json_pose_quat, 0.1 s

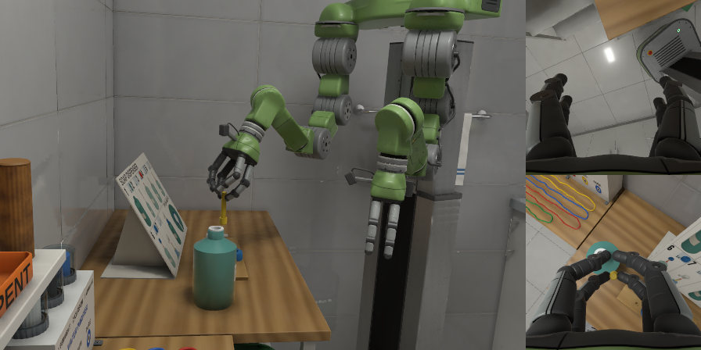R 559 60 1040, 54 17 -82, 31 -95 0, 1, tips 18 -10 145, 18 7 144, -18 12 146, -18 -12 146. L 318 351 986, 8 0 -100, -67 -74 -6, 126, tips 18 74 147, 18 -74 147, -18 -74 147, -18 74 147. Base. Camera 991 1092 1308, -46 -87 -20, -89 46 5
{"right": {"position": [0.559, 0.060, 1.040], "rotation": [0.045, -0.943, -0.149, -0.294], "gripper": 0.001, "thumb": [0.018, -0.010, 0.145], "index": [0.018, 0.007, 0.144], "middle": [-0.018, 0.012, 0.146], "ring": [-0.018, -0.012, 0.146]}, "left": {"position": [0.318, 0.351, 0.986], "rotation": [0.016, -0.932, 0.359, -0.036], "gripper": 0.126, "thumb": [0.018, 0.074, 0.147], "index": [0.018, -0.074, 0.147], "middle": [-0.018, -0.074, 0.147], "ring": [-0.018, 0.074, 0.147]}, "base": [0.000, 0.000, 0.000]}

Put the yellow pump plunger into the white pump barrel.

{"right": {"position": [0.588, 0.094, 1.057], "rotation": [0.055, -0.939, -0.169, -0.294], "gripper": 0.000, "thumb": [0.018, -0.007, 0.143], "index": [0.018, 0.003, 0.142], "middle": [-0.018, 0.003, 0.142], "ring": [-0.018, -0.003, 0.142]}, "left": {"position": [0.318, 0.352, 0.986], "rotation": [0.016, -0.932, 0.359, -0.037]}}
